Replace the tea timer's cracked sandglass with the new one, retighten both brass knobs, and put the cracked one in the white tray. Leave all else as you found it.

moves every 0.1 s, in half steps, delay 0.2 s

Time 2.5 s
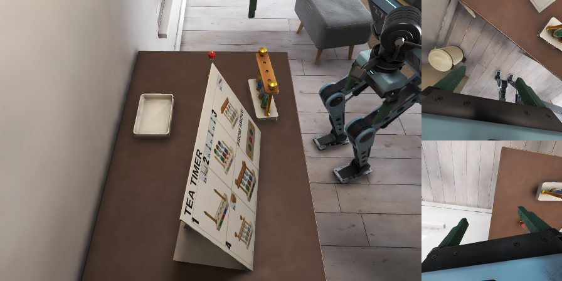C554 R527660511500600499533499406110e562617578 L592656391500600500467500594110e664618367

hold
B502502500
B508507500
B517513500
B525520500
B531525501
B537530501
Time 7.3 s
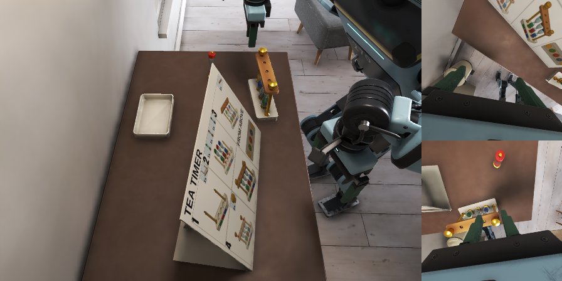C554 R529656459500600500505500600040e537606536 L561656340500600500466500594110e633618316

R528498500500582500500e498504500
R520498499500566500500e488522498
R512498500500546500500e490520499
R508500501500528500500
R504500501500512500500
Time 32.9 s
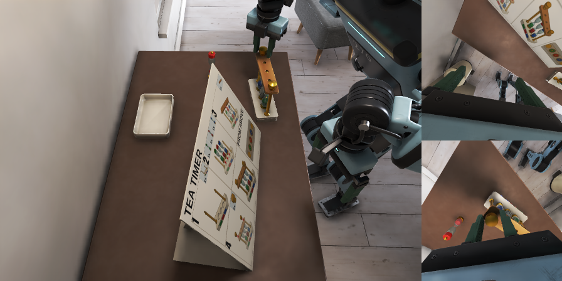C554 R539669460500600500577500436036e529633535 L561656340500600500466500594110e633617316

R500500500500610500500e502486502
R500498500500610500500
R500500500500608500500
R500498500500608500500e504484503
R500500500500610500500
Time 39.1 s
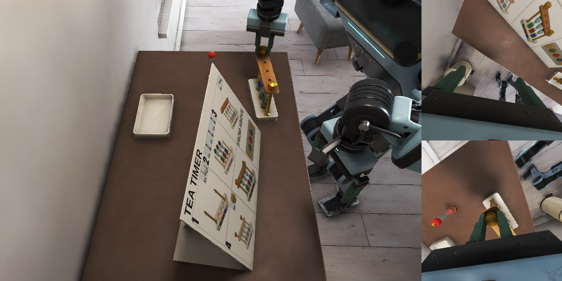C554 R539668460500600500596500473025e529633534 L561656339500600500466500594110e633617316

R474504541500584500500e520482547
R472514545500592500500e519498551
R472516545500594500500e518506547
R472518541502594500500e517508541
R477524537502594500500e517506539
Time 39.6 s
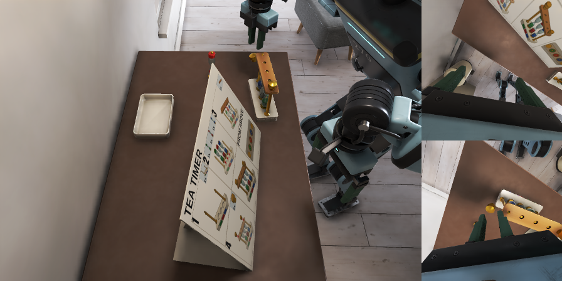C554 R532668469500600500558499419022e533628544 L561656340500600500466500594110e633617316

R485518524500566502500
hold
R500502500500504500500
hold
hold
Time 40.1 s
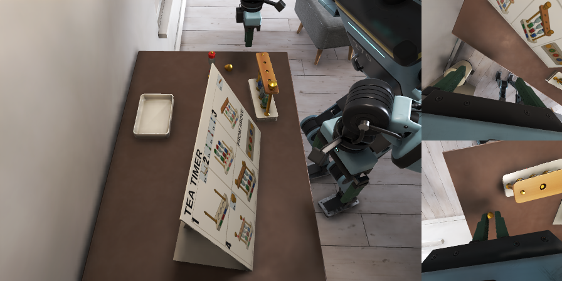C554 R528671476500600500506500400016e536630552 L561656340500600500466500594110e633617316

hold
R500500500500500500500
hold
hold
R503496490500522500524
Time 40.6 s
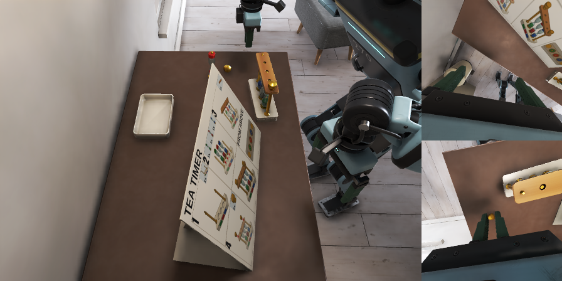C554 R528672476500600500506500400016e536630551 L561656340500600500466500594110e633617316

R505490478500546500500
R508484467500574500500
R510480459500594500500e487472460
R510478455500604502500e488468456
R512478453500604502500e489468458
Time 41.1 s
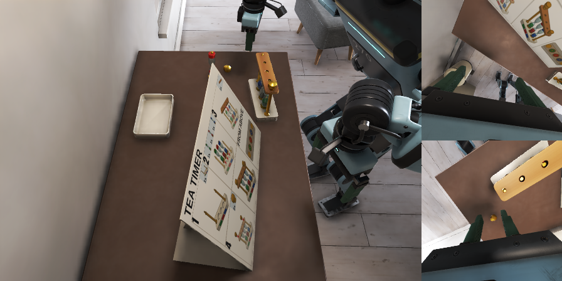C554 R530669471500600500465500406040e534628548 L561656340500600500466500594110e633617316

R512480453500604500500e492466455
R510480453500606500500
R510480453500606500500
R512482453500606500500
R512486453500606502500e500466456
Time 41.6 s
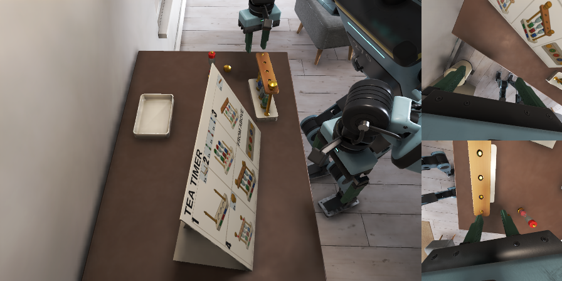C554 R533664458500600500403500476040e532619536 L561656339500600500466500594110e633617316

R512488453500604502500e504462456
R513490451500604500500e504468456
R511494451500606500500e506468452
R511496451500606502500
R513498451500606502500
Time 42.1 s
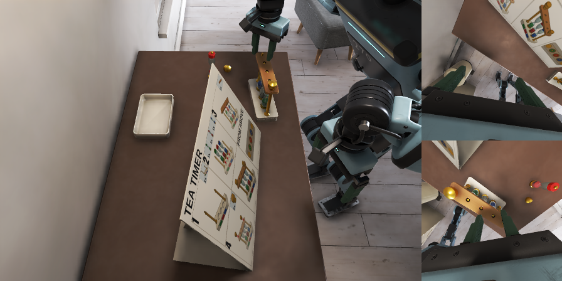C554 R536660445500600501425500566040e532611523 L561656340500600500466500594110e633617316

R513500451498604500500
R513500449498604500500e515470451
R513502449500606500500e519466448
R513502451500602502500e517474450
R510502457500588502500e506498458
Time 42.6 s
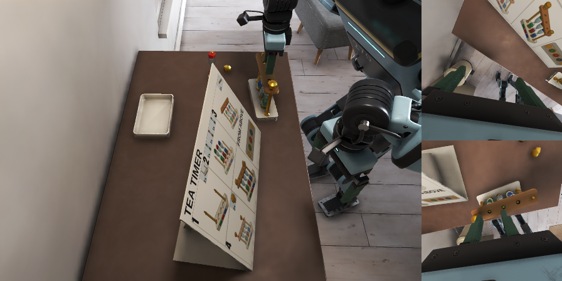C554 R540660432500600500513500599040e535603510 L561656340500600500466500594110e633617316

R508502467500570500500e502504468
R505502478500548500500e503502478
R504500486500530500500e506494489
R503500494498514500500
R500500498
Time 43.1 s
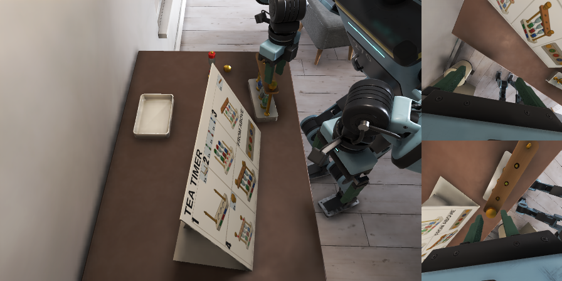C554 R542661423500600500571500570040e537600500 L561656339500600500466500594110e633617316

R500500500500500500500
R500500500
hold
hold
hold
R500518500500512500500
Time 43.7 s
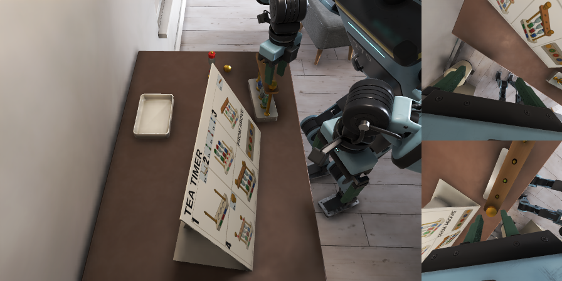C554 R542660422500600500574500568040e537600499 L561656339500600500466500594110e633617316

R500538498500522500500
R500544498500516500500
R500536500500506500500
R500522500
R500508500500500500476
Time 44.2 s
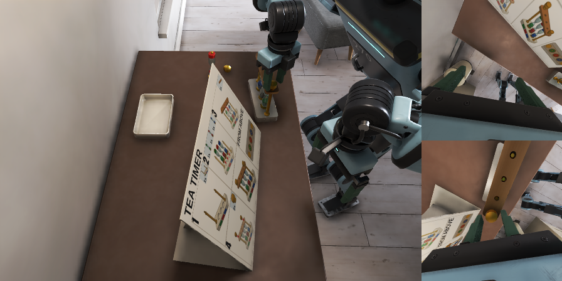C554 R542668422500600500580500560040e537602498 L561656339500600500466500594110e633617316

hold
hold
hold
R500500502500484500500
R500500502500468500500
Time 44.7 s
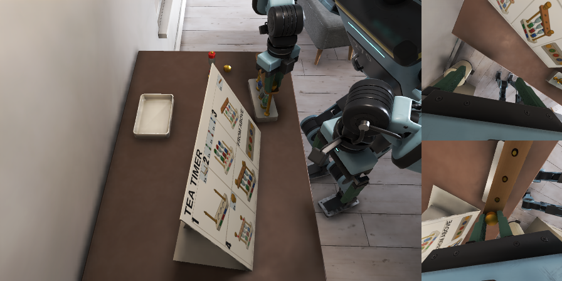C554 R542669422500600500580500559025e536603498 L561656339500600500466500594110e633617316

R500500502500460500500
R500500500500454500500
R500500500500432500500
R500500500500410500500
R500500500500400500500
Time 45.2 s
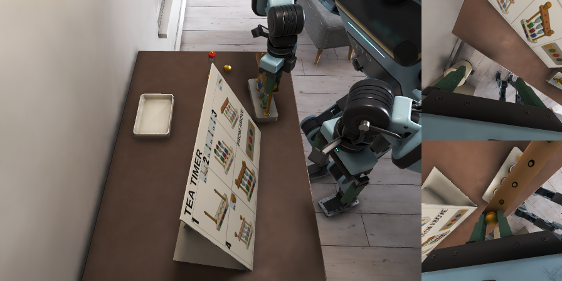C554 R542669422500600500556500583025e535605498 L561656340500600500466500594110e633617316

R500500500500396500500
R500500500500396500500e492520499
R498500500500396500500
R500500500500396500500
R500500498500396500500
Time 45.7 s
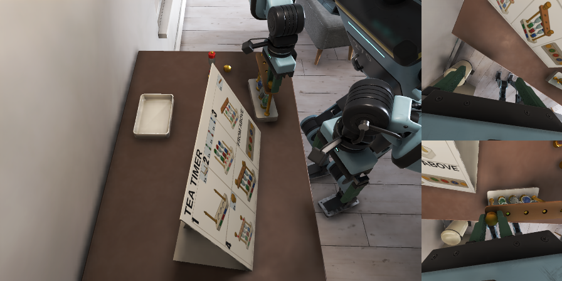C554 R542669422500600500466500594025e532611499 L561656340500600500466500594110e633617316

R500500498500396500500
R500500498500396500500e497514496
R500500498500396500500
R500500498502396500500
R500500498502396500500
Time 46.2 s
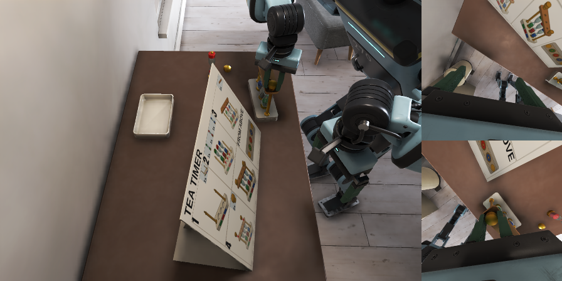C554 R542669423500600500403500526025e530617499 L561656340500600500466500594110e633617316

R503500496500396498500
R503500496500396498500e496516499
R503500496500394498500
R502500498500394498500
R502500498500396498500
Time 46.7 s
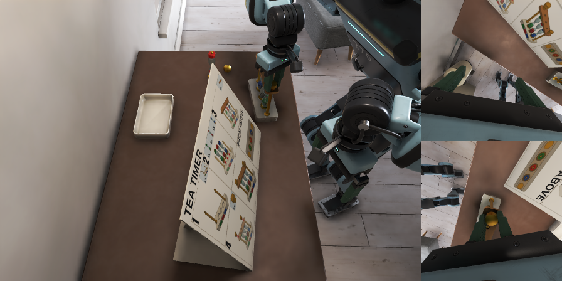C554 R542669422499600500423500436025e529622498 L561656340500600500466500594110e633617316

R504502499500396498500e499512496
R504502499500396498500
R504502499502396498500
R504502499502394498500
R502502500500394498500
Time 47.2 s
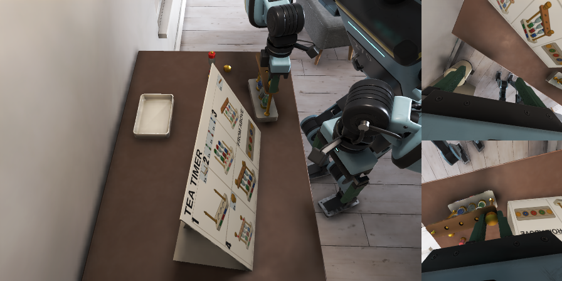C554 R542669422499600499500499400025e528625498 L561656340500600500466500594110e633617316

R502502500500396498500
R502502500500396500500e500504500
R502502500500402500500 Le500502500
R502502500502438500500
R502502502502478500500
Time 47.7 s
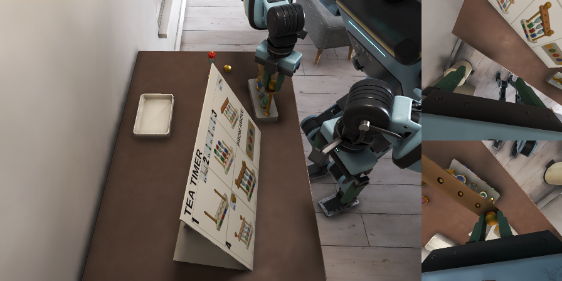C554 R542669422500600499582500443025e528629497 L561656339500600500466500594110e633616316

hold
hold
R502502502500500500511
R502502502500508500500
R500502502500546500500
R500500500500584500500
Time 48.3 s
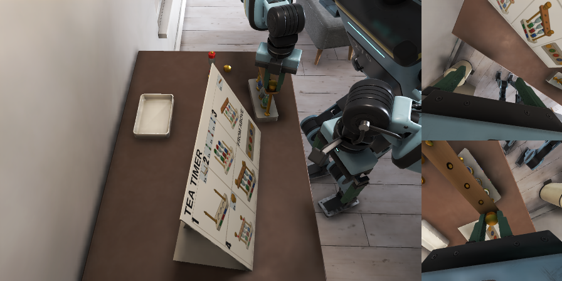C554 R542669422500600500595500468025e528630497 L561656339500600500466500594110e633617316

R500500498500604500500e501484504
R500500498500608500500
R500498500500608500500
R500498500500606500500
R500500500500606500500e501486504
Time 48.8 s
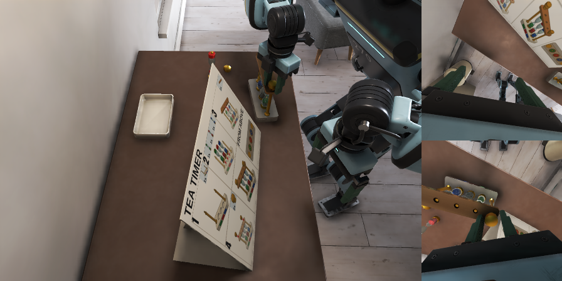C554 R542670422500600500550500413036e528627497 L561656339500600500466500594110e633617316

R500500500500608500500
R500500500500608500500
R500502500500608500500e504482503
R498500500500608500500
R500498502500608500500
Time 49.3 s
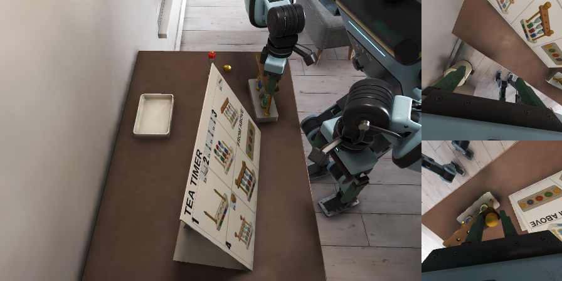C554 R542669422500600500455500411036e529624497 L561656340500600500466500594110e633616316

R500498500500606502500
R500500500500606502500
R500500500500608500500e505476505
R500500500500608500500
R500500500500608500500
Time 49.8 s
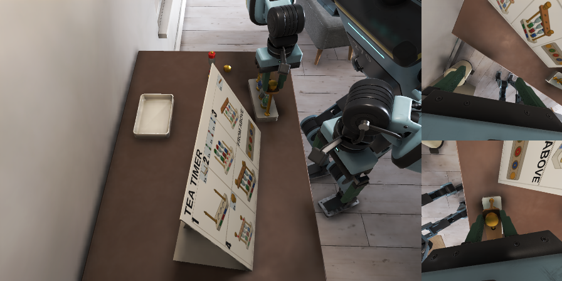C554 R542669422500600500401500489036e530620498 L561656340500600500466500594110e633617316

R500500500500608500500
R500500500500608500500
R500500500500606500500
R500500500500606502500e510472499
R500500500500608502500
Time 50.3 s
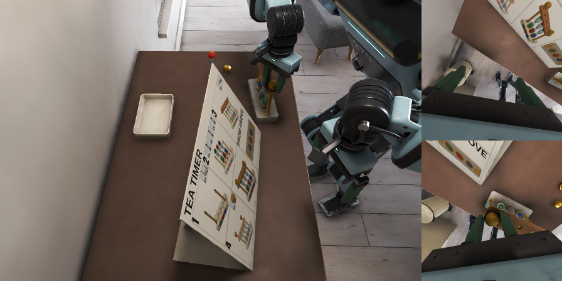C554 R542669422500600500437500578036e531614499 L561656340500600500466500594110e633617316

R500498500500608500500
R500500500500606500500
R500500500500606500500
R500500500500600500500e514470498
R500498500500564500500
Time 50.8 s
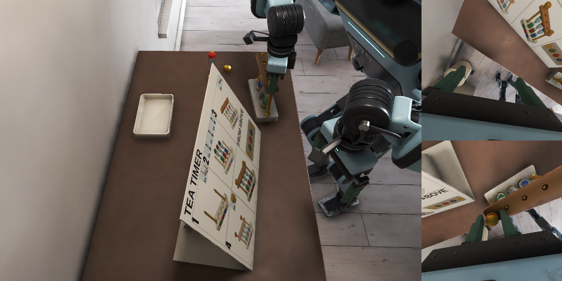C554 R542669422500600500521500598036e533608499 L561656339500600500466500594110e633617316

R500498500500524500480
hold
R500500500500492500500
R500500500500454500500
R500500500500414500500
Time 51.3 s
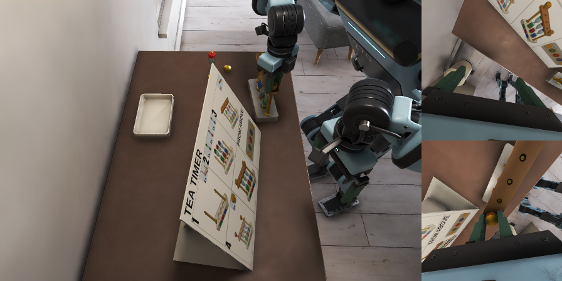C554 R542669422500600500572500570025e536604498 L561656340500600500466500594110e633617316

R500500500500394500500
R500500500500390500500
R500500500500390500500
R500500500500390500500
R500500500500390498500e492522499
